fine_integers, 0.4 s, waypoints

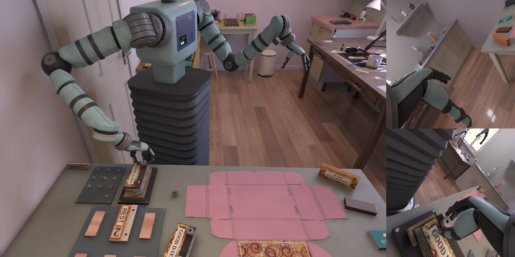R 67 -434 905, 0 0 -100, 77 64 0, 27, tips 13 20 105, 20 60 105, 5 60 105. L 523 184 1117, 0 0 -100, -100 0 0, 81, tips 13 10 103, 18 -89 104, 3 -90 105. Base. Camera 527 -976 1519, -34 75 -57, 92 40 -3
6743,-43367,90472,-13255,-28448,48,2695,1258,2010,10462,2036,5971,10536,516,5959,10507,52346,18422,111652,-22220,22206,19,8060,1277,1033,10332,1779,-8904,10426,345,-8952,10525,0,0,0

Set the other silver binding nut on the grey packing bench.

6866,-43318,90118,-14161,-28056,-76,1491,1264,2630,10463,2039,5200,10541,516,5269,10516,52423,18347,111612,-22221,22212,18,8060,1277,1033,10332,1779,-8904,10426,345,-8952,10525,-2,2,-2
